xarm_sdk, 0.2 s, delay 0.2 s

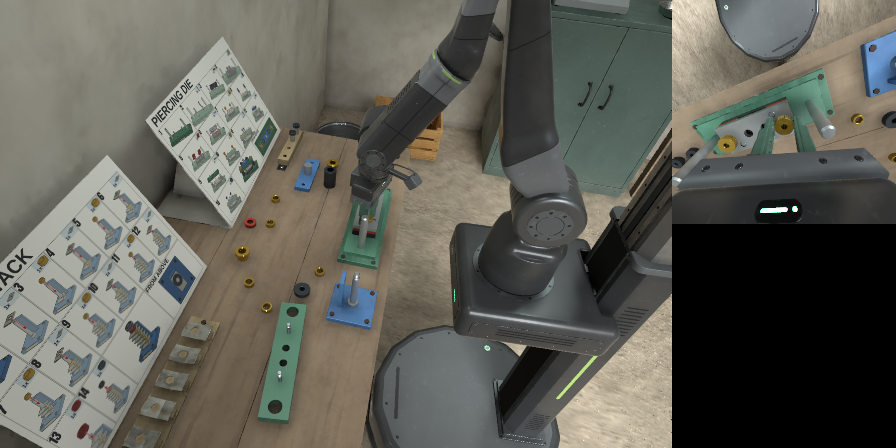R 372 -86 74, 0 0 -100, 36 93 0, 27. Base. Camera 381 665 775, 6 -71 -70, -99 -14 6
arm.set_servo_cartesian([372.1, -85.9, 73.9, -179.9, 0.2, 158.8])
arm.set_gripper_position(205)
base.move(0.0, 0.0, 0.0)

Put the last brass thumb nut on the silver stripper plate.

arm.set_servo_cartesian([372.8, -87.3, 72.6, -180.2, 0.4, 105.8])
arm.set_gripper_position(135)
base.move(0.1, -0.2, 0.0)
